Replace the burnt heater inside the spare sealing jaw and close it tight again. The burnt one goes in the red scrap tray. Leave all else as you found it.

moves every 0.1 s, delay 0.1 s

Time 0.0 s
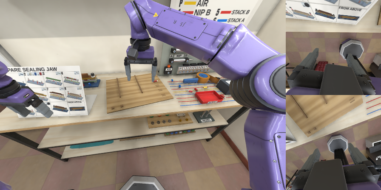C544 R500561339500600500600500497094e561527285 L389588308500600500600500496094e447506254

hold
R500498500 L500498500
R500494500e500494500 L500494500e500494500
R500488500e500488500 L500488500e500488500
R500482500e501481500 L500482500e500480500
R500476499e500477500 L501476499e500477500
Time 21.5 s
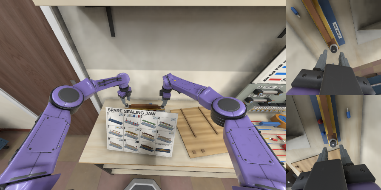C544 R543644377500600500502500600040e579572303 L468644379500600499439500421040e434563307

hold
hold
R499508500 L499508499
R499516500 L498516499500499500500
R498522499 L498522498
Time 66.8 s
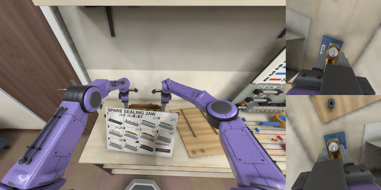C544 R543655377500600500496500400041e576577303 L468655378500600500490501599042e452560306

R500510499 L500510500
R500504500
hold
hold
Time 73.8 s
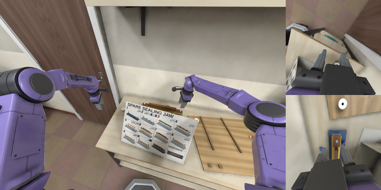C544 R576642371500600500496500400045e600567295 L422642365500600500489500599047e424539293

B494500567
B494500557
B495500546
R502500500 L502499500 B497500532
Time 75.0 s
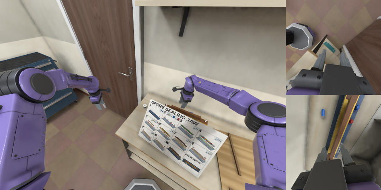C544 R577642371500600501496501400045e603567293 L422642366500600500489500599047e427539297

R501500500
hold
hold
hold
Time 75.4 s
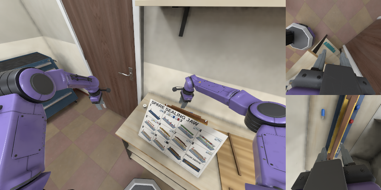C544 R577642371499600501496501400045e603567293 L422642366500600500489500599047e427539297

R502502498500504500506 L502490496
R504505496500508500505 L504479492
R506506493500510500500 L508464486
R507506492500511500503 L510454481
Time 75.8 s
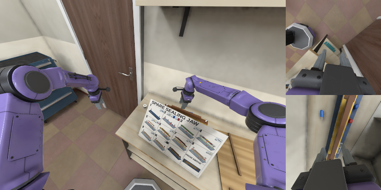C544 R578643370500600500489500401050e604567292 L423636363500600500489500599047e427534293

R508507491500513500500 L511447478
R509509491500516500505 L511445477
R510511490500517500500 L511445478e503469466
R509511491499517500500 L512445478e502472465
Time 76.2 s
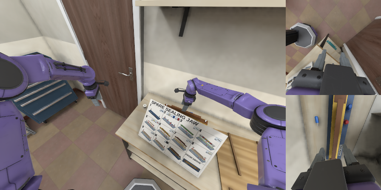C544 R581647366500600500468500405058e607568290 L428614355500600501489499599047e429521282

R508509492499515500500 L511445478
R506507493500513500504 L511447479
R506506493500511500500 L509456482
R506505494500509500500 L507467487
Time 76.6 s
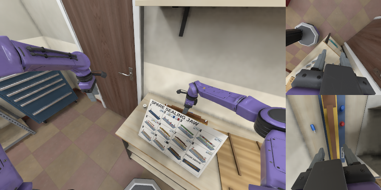C544 R584649364500600500455500411062e610569288 L431598348500600501489499599047e431513270

R503504497500506500500 L504482492
R501502499
L500499500
hold
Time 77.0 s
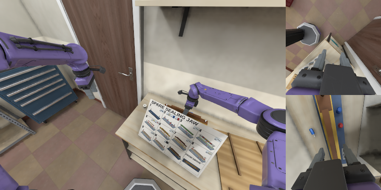C544 R585651363500600500450500413062e611570288 L432593346500600500489500599047e432511267

hold
R501508500
R501516500
R500522500
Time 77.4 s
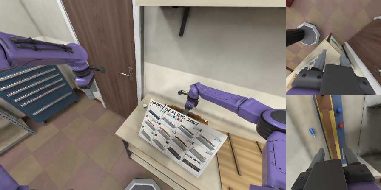C544 R585653363500600500450500413062e611571288 L432593346500600500489500599047e432511267

R499522500
R499520500
R500517499
R500511500
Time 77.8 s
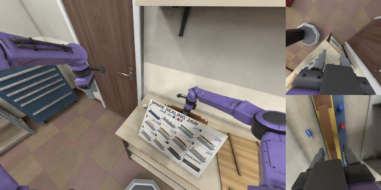C544 R585660363500600500450500413062e610574289 L432593346500600500489500599047e432511267

hold
R500501500
hold
R500499500500500500468
hold
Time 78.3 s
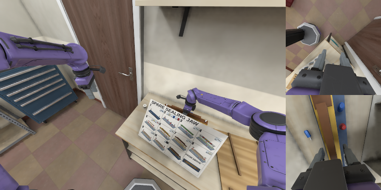C544 R585662363500600500450500413062e609575289 L432593346500600500489500599047e432511267

hold
hold
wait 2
R500490499
R500481499
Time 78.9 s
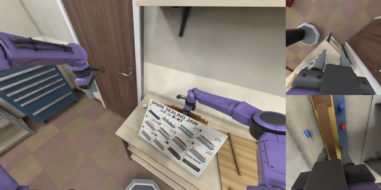C544 R585661363500600500450500413041e609575289 L432593346500600500489500599047e431511267

R500470500
R500464499
R504460496
R511461491
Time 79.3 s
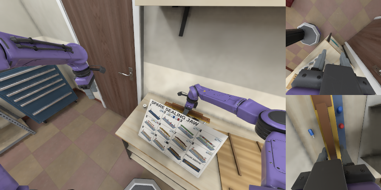C544 R585650363500600500450500413041e611569287 L432593346500600500489500599047e431511267

R528472479500499500500
R545486467500498500500
R557496458499498500500
R560499455499498500500
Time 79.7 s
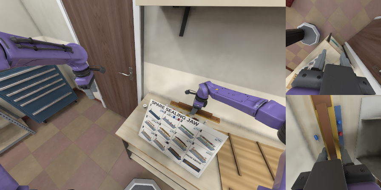C544 R599644353500600500452500412041e622566275 L432593346500600500489500599047e432511266

R559499455499498500500
R558499456500497500500
R558498456
R558499456500498500500
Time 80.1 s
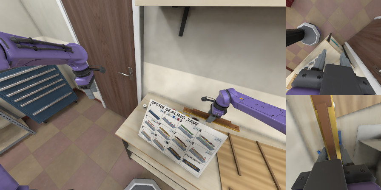C544 R620644338500600500455500411041e633568257 L432593346500600500489500599047e431511267

R558499455499498500500
R558501454499497499500
R555501454499497499500
R552503453500497499500
